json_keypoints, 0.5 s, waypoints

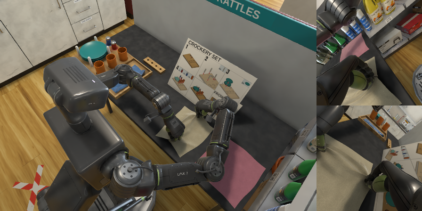R 544 -127 833, -1 1 -100, -6 100 1, 0, tips 13 44 124, 21 50 126, 4 57 124, -13 48 122, -27 50 110. L 345 -133 834, -1 -1 -100, -6 100 -1, 0, tips 16 -39 123, 21 -52 125, 4 -48 126, -13 -47 122, -27 -49 109. Base. Camera 9 -422 1753, 36 44 -82, 77 -64 0
{"right": {"points": [545.9, -128.1, 953.3, 544.9, -137.3, 833.2, 543.7, -117.4, 833.3], "thumb": [12.7, 44.5, 123.8], "index": [20.5, 50.2, 125.6], "middle": [4.0, 56.9, 123.8], "ring": [-12.7, 48.0, 121.6], "little": [-27.2, 50.3, 109.7]}, "left": {"points": [346.0, -132.4, 953.6, 344.6, -123.5, 833.5, 345.8, -143.4, 833.7], "thumb": [15.9, -39.4, 123.0], "index": [21.4, -51.9, 124.8], "middle": [3.6, -48.2, 126.1], "ring": [-12.7, -46.9, 121.9], "little": [-27.2, -49.2, 109.5]}, "base": [0.0, 0.0, 0.000]}

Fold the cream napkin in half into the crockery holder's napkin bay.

{"right": {"points": [545.9, -127.7, 975.6, 544.9, -136.9, 855.6, 543.8, -116.9, 855.7], "thumb": [17.1, 61.2, 117.1], "index": [19.9, 38.1, 120.7], "middle": [4.1, 55.7, 123.6], "ring": [-12.7, 48.7, 121.6], "little": [-27.2, 50.4, 109.7]}, "left": {"points": [345.2, -132.4, 975.5, 343.7, -123.5, 855.4, 345.0, -143.4, 855.5], "thumb": [16.8, -51.4, 118.8], "index": [20.6, -44.6, 121.8], "middle": [4.6, -42.3, 122.9], "ring": [-12.7, -46.8, 121.9], "little": [-27.1, -49.3, 109.5]}}
